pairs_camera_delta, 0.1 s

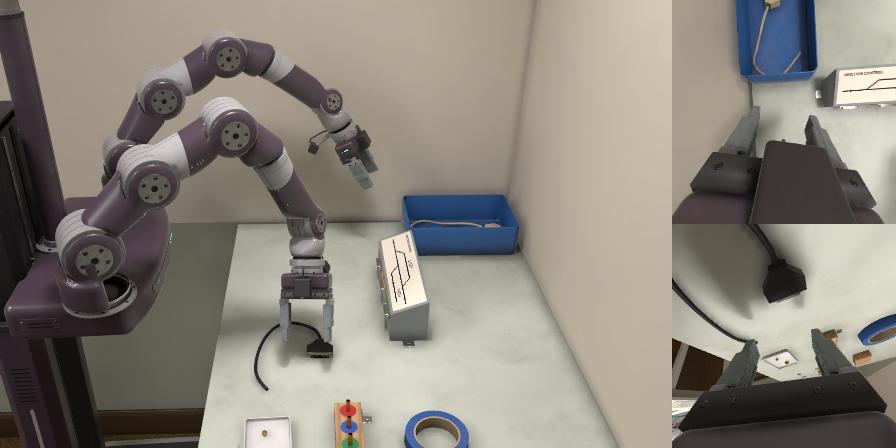R -58 221 1381, 0 100 -2, 99 0 -17, 74. L 83 -122 1745, 48 76 45, -20 59 -78, 66. Base. Camera 958, 0 -87 -50

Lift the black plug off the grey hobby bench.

R: position x=+13 y=-5 z=+21 rotation rx=-4.5 ry=-6.4 rz=+1.0 | L: position x=+0 y=+0 z=+0 rotation rx=+0.0 ry=+0.0 rz=+0.1 | base forward=+0 left=+0 turn_left=+0.0
